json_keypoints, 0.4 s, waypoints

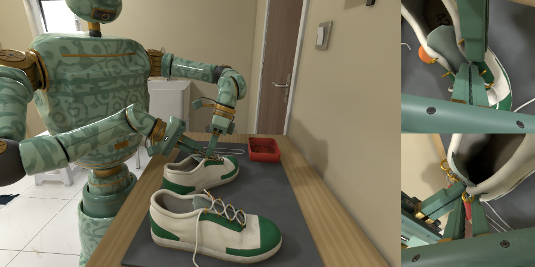R 480 71 112, 56 64 -52, -44 -30 -85, 10. L 513 90 102, -10 -37 -92, -58 78 -25, 2. Base. Camera 871 -385 406, -59 72 -37, 77 64 0
{"right": {"points": [412.2, -6.2, 174.5, 486.4, 75.3, 124.8, 473.0, 66.2, 99.2]}, "left": {"points": [525.2, 134.3, 212.5, 506.5, 98.2, 99.1, 518.9, 81.3, 104.5]}, "base": [0.0, 0.0, 0.000]}

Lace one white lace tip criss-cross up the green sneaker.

{"right": {"points": [411.7, -6.0, 174.4, 483.9, 74.0, 120.6, 475.0, 67.8, 103.3]}, "left": {"points": [525.3, 133.4, 212.7, 503.7, 101.1, 98.1, 521.9, 76.5, 106.0]}}
